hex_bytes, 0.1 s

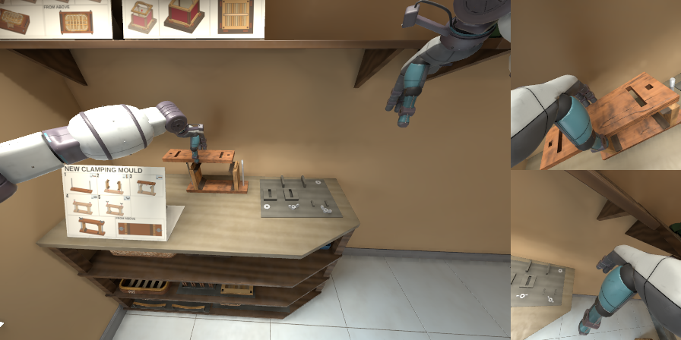R 384 138 463, 0 100 0, 42 0 91, 119, tips 21 -14 152, 30 130 154, 6 130 155. L -269 412 717, 0 100 4, -4 4 -100, 84, tips 22 -9 153, 30 -113 155, 6 -114 154. Camera 639, 0 58 82, 100 0 0

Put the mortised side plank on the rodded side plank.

7FE8008008008008000008008008008008008008008008008387FB8048008008006B2800800800800800800800800800
